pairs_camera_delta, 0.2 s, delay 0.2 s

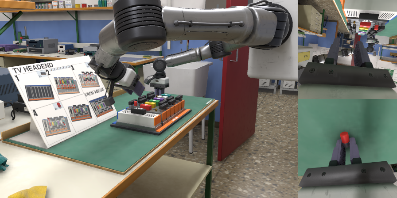R 59 -19 1646, 0 97 25, -84 -13 53, 14. L -47 -34 1034, 52 48 70, -73 -17 66, 35. Base. Camera 417, -1 -97 -25

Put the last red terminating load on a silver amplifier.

R: position x=+0 y=-13 z=-13 rotation rx=-1.3 ry=-0.1 rz=+1.3 grip=-6 | L: position x=+5 y=-6 z=+17 rotation rx=-0.3 ry=-0.1 rz=+0.2 | base forward=+0 left=+0 turn_left=+0.0
